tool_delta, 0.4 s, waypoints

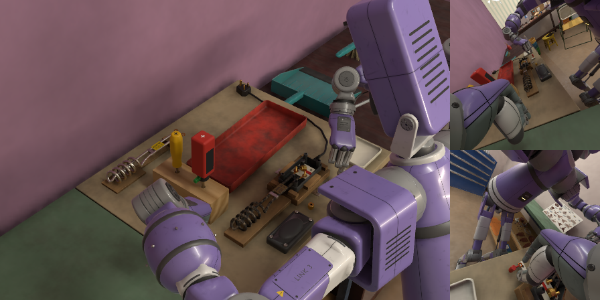R 321 1024 1162, -9 99 -13, -6 -14 -99, 8, tips 15 30 124, 15 64 125, 7 43 74, -10 41 66. L -38 945 829, 0 100 0, -49 0 -87, 0, tips 21 -44 80, 17 -46 124, 6 -44 75, -10 -40 66. Base. Camera 1926, 1 64 77, 100 -2 0

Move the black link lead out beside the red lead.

R457491490508500551501t500500500i500500500m500500499r500500500 L500500500500500500500t500500499i499499501m500500501r500500501
